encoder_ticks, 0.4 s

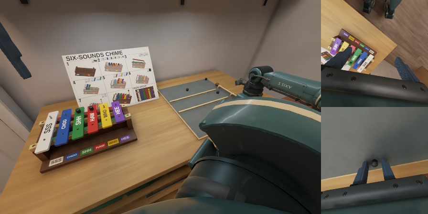R joints 91 128 -97 93 -91 84 -11, 103 -673 25, -1 0 -100, -40 -92 1, 32. L joints 144 11 -102 82 -38 98 -111, 352 -2 370, 0 0 -100, 0 100 0, 110. Torso joints 339. Base. Head -48 38. Camera 87 -64 439, 52 -59 -62, -75 -67 0
3082,3510,939,3108,1008,2999,1919,32,3685,2174,887,2980,1617,3163,784,110,339,0,0,2048,1499,2485

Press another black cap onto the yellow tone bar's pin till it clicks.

3078,3509,937,3108,1011,2995,1919,8,3686,2173,888,2979,1617,3164,784,110,338,0,0,2048,1500,2484
